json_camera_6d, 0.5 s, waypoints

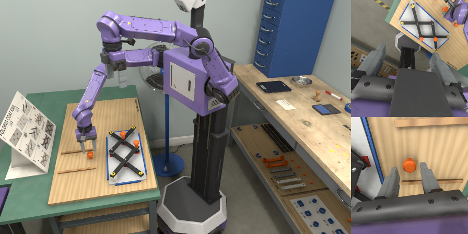R -440 164 1428, -1 84 54, -93 18 -31, 44. L -229 -144 1084, -2 84 54, -61 -44 66, 94. Base. Camera 1001, 2 -84 -54
{"right": {"position": [-0.440, 0.164, 1.428], "rotation": [0.357, 0.508, -0.784, -0.934, 0.183, -0.306], "gripper": 0.044}, "left": {"position": [-0.229, -0.144, 1.084], "rotation": [-0.792, 0.322, -0.519, -0.611, -0.439, 0.659], "gripper": 0.094}, "base": [0.000, 0.000, 0.000]}

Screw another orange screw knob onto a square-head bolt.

{"right": {"position": [-0.441, 0.190, 1.445], "rotation": [0.357, 0.508, -0.784, -0.934, 0.184, -0.306], "gripper": 0.044}, "left": {"position": [-0.229, -0.144, 1.084], "rotation": [-0.792, 0.322, -0.519, -0.610, -0.439, 0.659], "gripper": 0.094}, "base": [0.000, 0.000, 0.000]}
